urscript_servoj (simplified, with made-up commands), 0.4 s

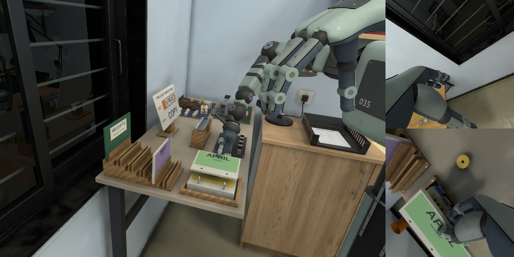R joints 97 73 37 113 3 -7 51, 431 -225 900, 43 89 -12, 8 -17 -98, 2, tips 12 32 105, 17 47 105, 3 46 105, -10 44 102. L joints 154 44 55 108 70 -14 -30, 492 241 1245, 0 0 -100, -100 0 0, 81, tips 13 10 103, 18 -89 104, 3 -89 105, -11 -90 102. Torso joints 805. Base. Camera 661 472 1315, -17 -90 -40, -98 15 8
right: servoj([1.6915, 1.2767, 0.6433, 1.9642, 0.0606, -0.1283, 0.8904])
right: rq_move(249)
right: set_thumb([0.012, 0.032, 0.105])
right: set_index([0.017, 0.047, 0.105])
right: set_middle([0.003, 0.046, 0.105])
right: set_ring([-0.010, 0.044, 0.102])
left: servoj([2.6939, 0.7763, 0.9651, 1.8831, 1.2237, -0.2396, -0.5243])
left: rq_move(0)
left: set_thumb([0.013, 0.010, 0.103])
left: set_index([0.018, -0.089, 0.104])
left: set_middle([0.003, -0.089, 0.105])
left: set_ring([-0.011, -0.090, 0.102])
set_torso([0.805])
set_base([0.000, 0.000, 0.0000])

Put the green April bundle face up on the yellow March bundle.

right: servoj([1.6573, 1.1980, 0.6642, 1.9664, 0.0220, -0.0714, 0.9392])
right: rq_move(255)
right: set_thumb([0.009, 0.049, 0.098])
right: set_index([0.017, 0.038, 0.102])
right: set_middle([0.003, 0.041, 0.103])
right: set_ring([-0.011, 0.043, 0.101])
left: servoj([2.6951, 0.7770, 0.9656, 1.8849, 1.2245, -0.2397, -0.5233])
set_base([0.000, 0.000, 0.0001])
